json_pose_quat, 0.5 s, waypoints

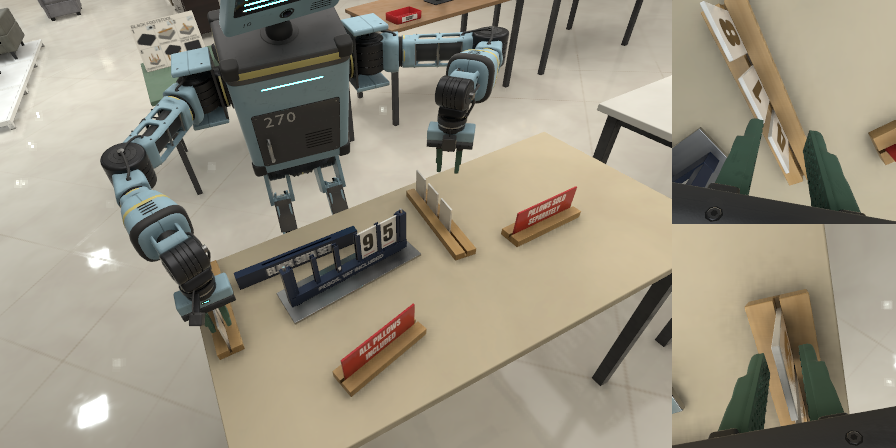R 615 -318 74, 0 0 -100, 16 -99 0, 26. L 410 335 173, -1 0 -100, 55 83 0, 34. Base. Camera 1207 -120 811, -73 12 -67, 27 96 -12
{"right": {"position": [0.615, -0.318, 0.074], "rotation": [0.001, -0.997, -0.082, 0.000], "gripper": 0.026}, "left": {"position": [0.410, 0.335, 0.173], "rotation": [0.003, -0.290, -0.957, 0.000], "gripper": 0.034}, "base": [0.000, 0.000, 0.000]}

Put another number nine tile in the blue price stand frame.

{"right": {"rotation": [-0.004, -0.997, -0.078, 0.002], "gripper": 0.000}, "left": {"position": [0.392, 0.306, 0.139], "rotation": [-0.003, 0.009, -1.000, 0.001]}}
